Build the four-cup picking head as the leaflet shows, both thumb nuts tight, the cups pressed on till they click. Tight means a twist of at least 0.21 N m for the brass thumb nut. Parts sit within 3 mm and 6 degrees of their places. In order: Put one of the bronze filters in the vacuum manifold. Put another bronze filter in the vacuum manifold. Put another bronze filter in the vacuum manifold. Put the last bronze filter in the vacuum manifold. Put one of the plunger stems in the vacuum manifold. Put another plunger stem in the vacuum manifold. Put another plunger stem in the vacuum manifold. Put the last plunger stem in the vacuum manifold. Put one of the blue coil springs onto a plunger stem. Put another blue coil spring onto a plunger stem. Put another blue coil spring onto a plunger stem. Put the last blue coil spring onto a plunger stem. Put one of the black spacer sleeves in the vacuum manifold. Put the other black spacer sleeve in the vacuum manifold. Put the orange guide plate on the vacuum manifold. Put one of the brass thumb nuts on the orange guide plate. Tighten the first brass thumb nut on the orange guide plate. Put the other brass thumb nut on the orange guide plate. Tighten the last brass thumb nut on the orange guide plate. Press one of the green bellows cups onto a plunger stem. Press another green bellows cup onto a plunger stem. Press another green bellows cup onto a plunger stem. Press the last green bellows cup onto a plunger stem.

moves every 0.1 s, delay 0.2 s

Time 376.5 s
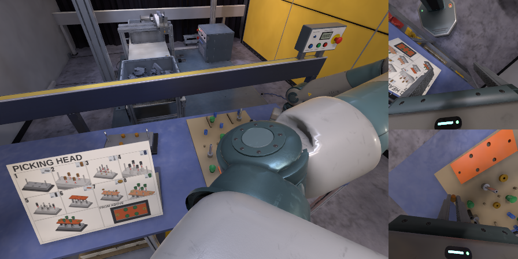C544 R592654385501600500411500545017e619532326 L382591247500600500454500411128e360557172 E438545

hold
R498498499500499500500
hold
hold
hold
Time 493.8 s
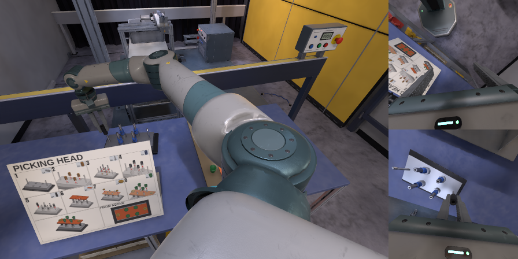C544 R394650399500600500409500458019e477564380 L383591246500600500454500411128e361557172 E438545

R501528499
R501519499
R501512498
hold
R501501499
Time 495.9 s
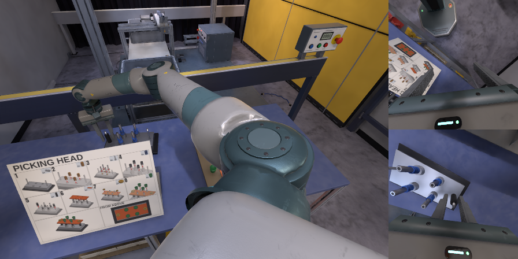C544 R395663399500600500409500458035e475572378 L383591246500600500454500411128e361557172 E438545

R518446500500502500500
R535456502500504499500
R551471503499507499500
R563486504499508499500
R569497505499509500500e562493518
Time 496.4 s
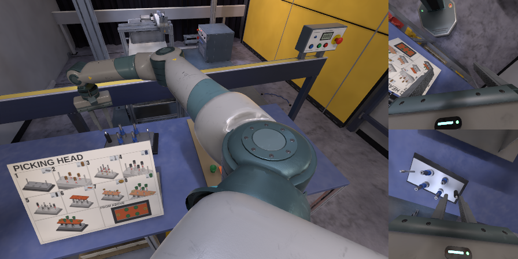C544 R398646399499600501409500459035e483562383 L383591246500600500454500411128e361557172 E438545

R570502504499509500500
R570504504499510500500
R569504503499510499500
R569505504499510499500
R569504504500509499500
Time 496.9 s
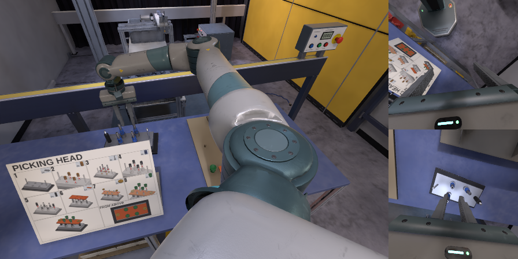C544 R427641401499600501404500472035e511558390 L383590246500600500454500411128e361557172 E438545

R569504504500509500500
R569504504500509500500e558494494
R569504504499510499500
R568503504499510499500
R568504504500510499500
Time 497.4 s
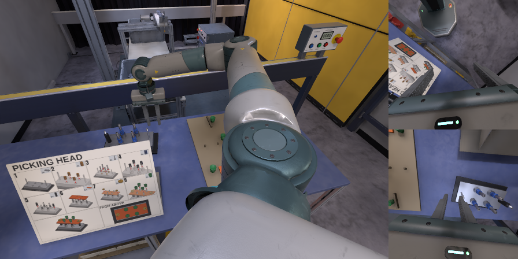C544 R456643404500600501401500485035e539557390 L383590246500600500454500411128e361557172 E438545

R568504504500509500500
R568504504500509500500
R569503504500509500500
R569503504500509500500
R569503504500509499500
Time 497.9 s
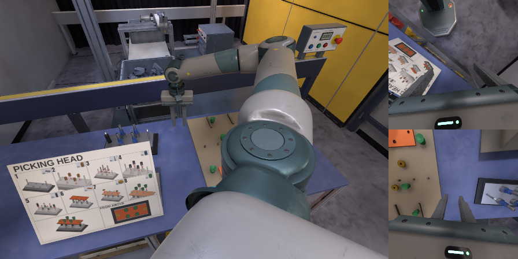C544 R484646406500600500400500500035e564555383 L383591246500600500454500411128e360558172 E438545

R568504504500510499500
R568504504500510499500e543491472
R568504504500510500500e540493471
R568503505500509500500e538494470
R568503505500509500500
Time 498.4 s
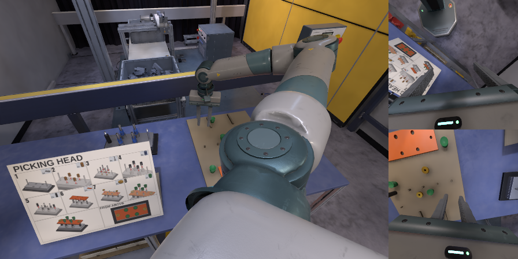C544 R510648408500600500401500512035e585551372 L382591246500600500454500411128e360558172 E438545

R569504504500509500500
R568504504500510500500
R569504504500510500500e527495471
R568503504500510500500e523497474
R569504504500509499500e521499475
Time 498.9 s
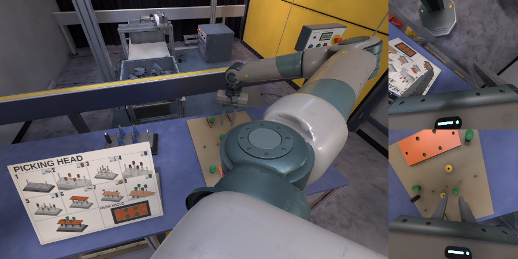C544 R542651411500600500404500527035e600548359 L382592246500600500454500411128e360558172 E438545

R568505504500509499500e518498477
R565509505500509499500e515502480
R561514504500509500500
R548519503501507500500
R530520501
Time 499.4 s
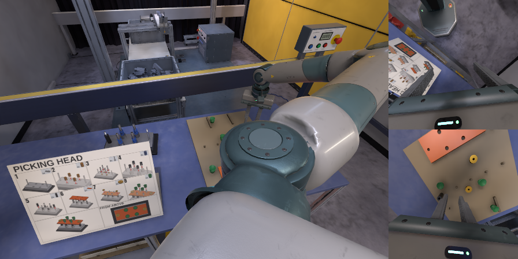C544 R571653414500600500408500540035e609547348 L382591247500600500454500411128e360558172 E438545

R514516500
hold
R501503499500500499500
hold
hold
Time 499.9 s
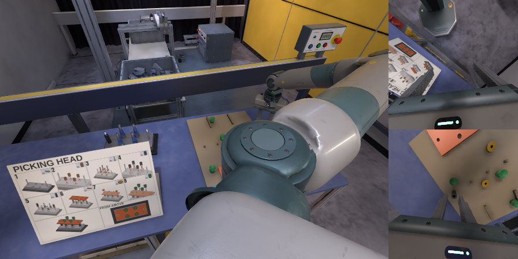C544 R584661414500600500411500546035e610550346 L382591247500600500454500411128e360558172 E438545

hold
hold
hold
R499498499
hold
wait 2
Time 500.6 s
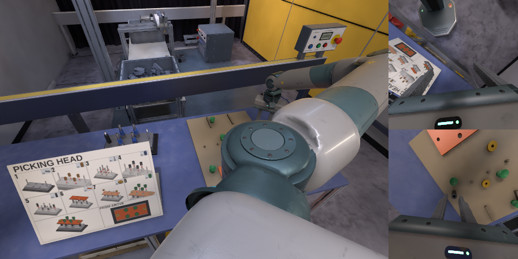C544 R584661415500600500411500546035e610550346 L382591246500600500454500411128e360558172 E438545

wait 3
R500505499
R499512498
R499522498
R499527498e494513510
R500525499
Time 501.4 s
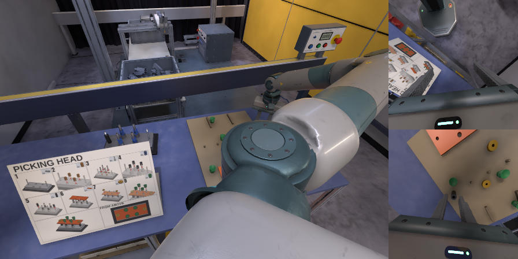C544 R583663415500600500411500546035e609550347 L382591247500600500454500411128e360558172 E438545

R500518499
R500509499
hold
hold
hold
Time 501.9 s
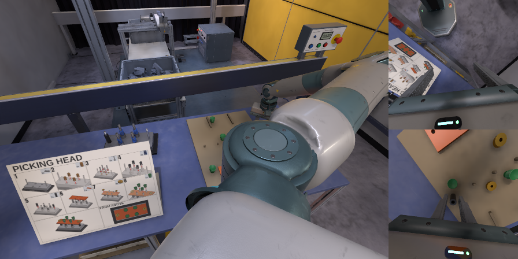C544 R583672414500600500411500546035e607554350 L382591246500600500454500411128e360558172 E438545

hold
R501499499500501500466
hold
hold
hold
R500494499
